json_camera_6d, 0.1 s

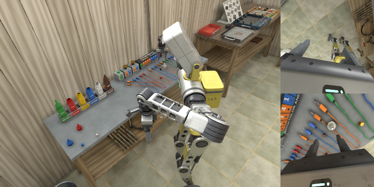R 217 -344 1867, 9 76 65, 99 -13 1, 58. L 40 170 923, 9 75 65, 3 -66 75, 110. Base. Camera 1095, -9 -75 -65
{"right": {"position": [0.217, -0.344, 1.867], "rotation": [-0.087, -0.642, 0.762, 0.992, -0.127, 0.007], "gripper": 0.058}, "left": {"position": [0.040, 0.170, 0.923], "rotation": [-0.996, 0.051, 0.080, 0.027, -0.657, 0.753], "gripper": 0.110}, "base": [0.000, 0.000, 0.000]}

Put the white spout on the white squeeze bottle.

{"right": {"position": [0.241, -0.338, 1.892], "rotation": [-0.148, -0.638, 0.756, 0.984, -0.170, 0.049], "gripper": 0.058}, "left": {"position": [0.040, 0.171, 0.923], "rotation": [-0.996, 0.051, 0.080, 0.027, -0.657, 0.754], "gripper": 0.110}, "base": [0.000, 0.000, 0.000]}
